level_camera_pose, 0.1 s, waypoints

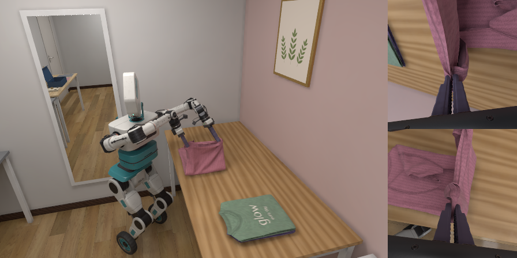R -71 834 1503, 37 92 11, 28 1 -96, 7. L 149 836 1570, 49 83 -27, -24 43 87, 4. Base. Camera 1050, -1 43 90, 100 3 0
R482708626537592511528501404007 L537709643549583473476543587004 B500500500

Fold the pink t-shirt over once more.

R481708623536592512530501404007 L538709637548583471479543588001 B500500519
